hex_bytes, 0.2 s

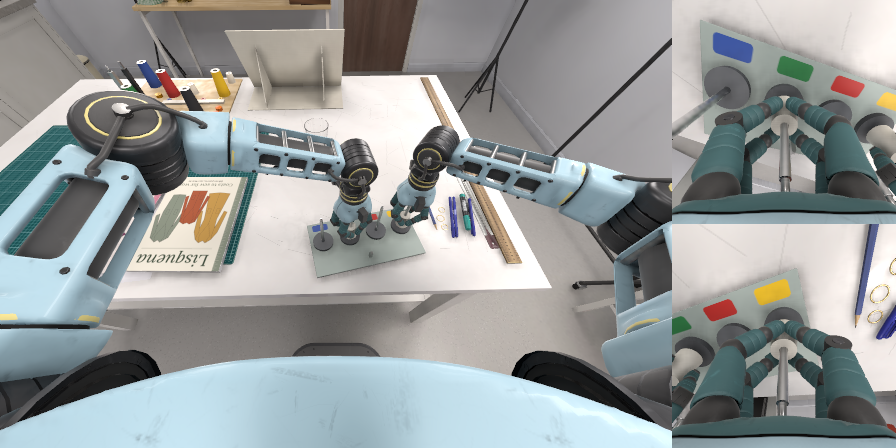R 186 503 345, -1 100 -1, 100 1 -7, 0, tips 19 -6 130, 19 8 131, -19 8 130, -19 -8 131. L 38 503 309, 1 100 1, 86 -1 51, 2, tips 18 9 131, 19 -9 131, -19 -9 130, -19 9 131. Base. Head 0 57. Camera 562, 0 84 54, 100 0 0

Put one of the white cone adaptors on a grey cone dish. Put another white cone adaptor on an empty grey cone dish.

7F27F5816800800800FD97FA78C82480088982F80087D82380078482780180981B800800800FB180783C8117F37BF81A7F37B281A7F385A81A800800800800800
